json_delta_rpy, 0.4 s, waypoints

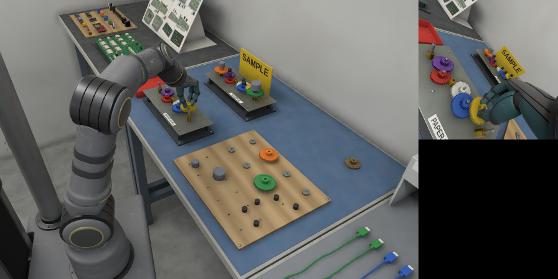R 351 367 78, 0 0 -100, 87 50 0, 8, tips 13 28 105, 20 49 105, 6 50 106. Base. Camera 179 -505 669, 20 74 -64, 97 -25 1

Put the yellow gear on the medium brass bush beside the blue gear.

{"arm": {"position": {"x": 0.2, "y": -0.3, "z": -6.7}, "grip": 0.16, "thumb": {"thumb_x": 0.1, "thumb_y": -2.9, "thumb_z": 0.3}, "index": {"index_x": 0.2, "index_y": 3.2, "index_z": 0.2}, "middle": {"middle_x": -0.3, "middle_y": 2.8, "middle_z": 0.2}}, "base": {"forward": 0.0, "left": -0.2, "turn_left": 0.0}}
